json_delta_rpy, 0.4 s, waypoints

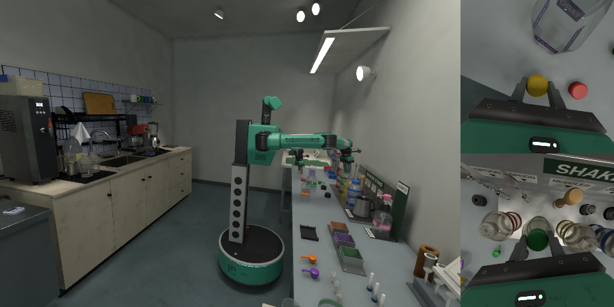R 698 106 192, 20 6 -98, 31 -95 1, 43. L 381 427 53, 19 6 -98, 30 -95 0, 43. Base. Camera 230 -1617 605, -26 94 -20, 96 28 4

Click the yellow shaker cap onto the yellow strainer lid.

{"right": {"position": {"x": -0.7, "y": -0.6, "z": -14.3}, "rotation": {"roll": 0.0, "pitch": 0.1, "yaw": 0.0}, "grip": 0.58}, "left": {"position": {"x": 6.7, "y": -7.4, "z": 102.8}, "rotation": {"roll": -0.1, "pitch": -0.1, "yaw": -3.6}, "grip": 0.29}, "base": {"forward": 0.0, "left": 0.1, "turn_left": 0.0}}
